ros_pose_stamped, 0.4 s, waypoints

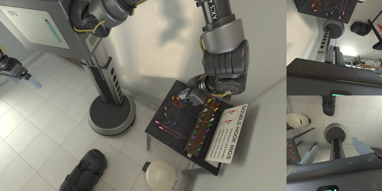R 313 -47 1188, 0 0 -100, 0 -100 0, 110. L 213 630 1191, -15 -44 -88, 94 -33 0, 7. Base. Camera 524 557 1689, -47 -15 -87, -25 97 -3
right_pose: {position: {x: 0.3133, y: -0.0471, z: 1.1883}, orientation: {x: 1.000, y: -0.001, z: 0.000, w: 0.000}}
right_gripper: {position: 0.1100}
left_pose: {position: {x: 0.2126, y: 0.6300, z: 1.1911}, orientation: {x: 0.792, y: 0.561, z: -0.197, w: 0.140}}
left_gripper: {position: 0.0073}
base: {forward: 0.0000, left: 0.0000, turn_left: 0.000}

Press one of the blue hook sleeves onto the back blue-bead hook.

right_pose: {position: {x: 0.3132, y: -0.0472, z: 1.1880}, orientation: {x: 1.000, y: 0.000, z: 0.000, w: 0.000}}
left_gripper: {position: 0.0046}
